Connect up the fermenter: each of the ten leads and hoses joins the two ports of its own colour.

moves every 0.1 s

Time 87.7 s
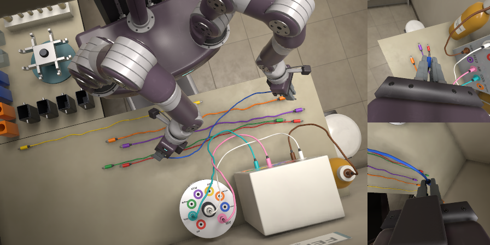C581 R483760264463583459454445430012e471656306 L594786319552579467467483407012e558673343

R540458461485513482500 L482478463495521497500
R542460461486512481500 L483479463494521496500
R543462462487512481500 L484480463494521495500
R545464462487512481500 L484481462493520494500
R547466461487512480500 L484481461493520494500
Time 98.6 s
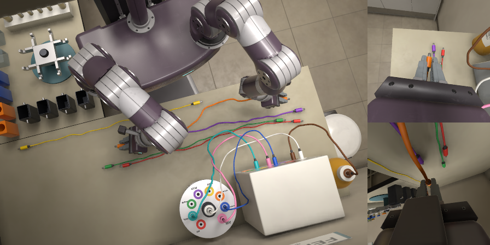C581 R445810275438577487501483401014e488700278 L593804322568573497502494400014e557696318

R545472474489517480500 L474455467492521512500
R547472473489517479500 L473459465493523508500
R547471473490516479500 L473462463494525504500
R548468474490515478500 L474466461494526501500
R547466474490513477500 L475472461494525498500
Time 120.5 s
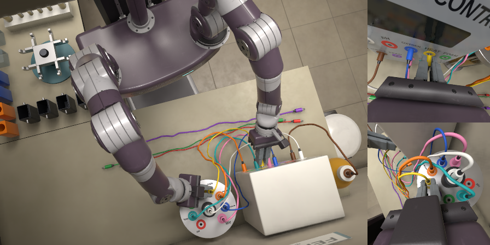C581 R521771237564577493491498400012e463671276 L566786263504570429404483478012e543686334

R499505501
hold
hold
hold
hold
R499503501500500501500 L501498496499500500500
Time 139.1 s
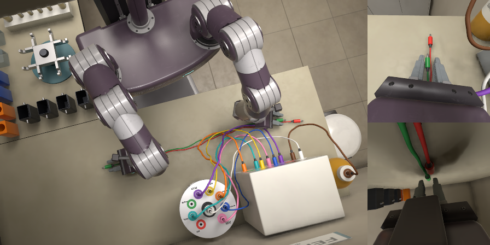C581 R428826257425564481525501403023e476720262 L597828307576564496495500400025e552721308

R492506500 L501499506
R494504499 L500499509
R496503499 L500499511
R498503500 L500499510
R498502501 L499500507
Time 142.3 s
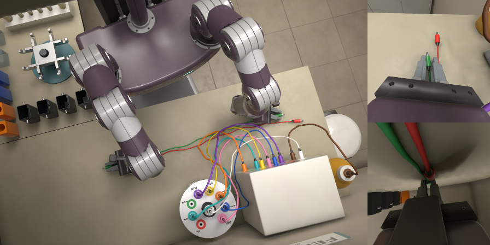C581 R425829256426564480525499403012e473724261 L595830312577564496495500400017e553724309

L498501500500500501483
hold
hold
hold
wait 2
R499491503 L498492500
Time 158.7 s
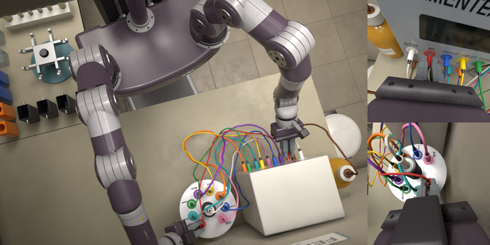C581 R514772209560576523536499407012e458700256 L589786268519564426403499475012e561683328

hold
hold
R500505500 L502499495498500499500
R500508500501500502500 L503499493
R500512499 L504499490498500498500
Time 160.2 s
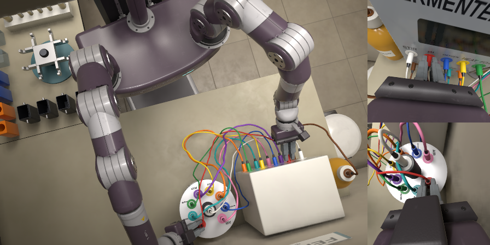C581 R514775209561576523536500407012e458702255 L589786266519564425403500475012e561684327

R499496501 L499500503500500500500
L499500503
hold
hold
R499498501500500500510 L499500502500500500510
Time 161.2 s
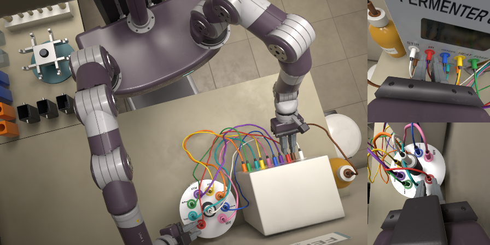C581 R509768208560577523536499407018e456698256 L588781273519563425403500475018e560680331

R468467505 L492465529
R461469510 L493457526
R457475516 L494452520
R456480520500500500514 L495449514501500500514
R459485521 L497452508
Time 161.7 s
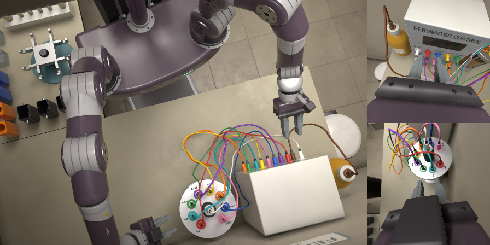C581 R488754215561577522535499406032e445681262 L585758284520564425403500475032e549661345

R465489519501499500515 L499458504500500500513
R473494515 L500468502
R481497512 L500477501
R490498507 L500488501
hold
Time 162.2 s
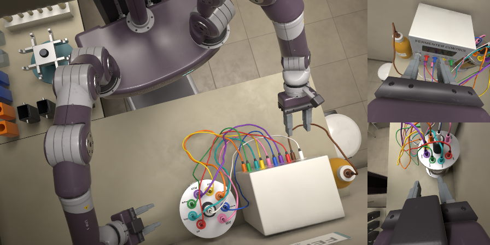C581 R478752220560576523536499407045e438674267 L584746284520564425403500475045e540653352

L500499501
hold
hold
hold
hold
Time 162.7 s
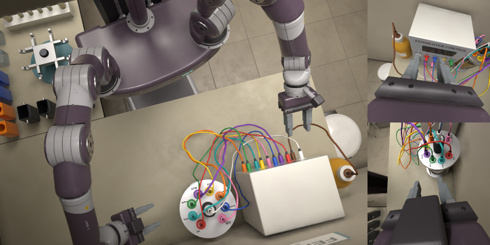C581 R478752220560576523536500407045e438674267 L585746284520563425403500475045e540653352

hold
hold
hold
hold
hold
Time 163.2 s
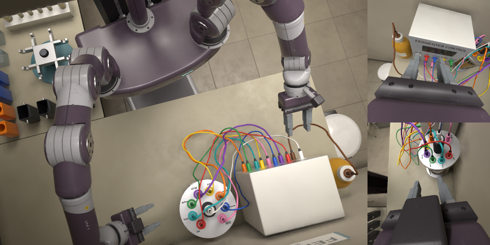C581 R478752220560576523536500407045e438674267 L585746284520563425403500475045e540653352

done
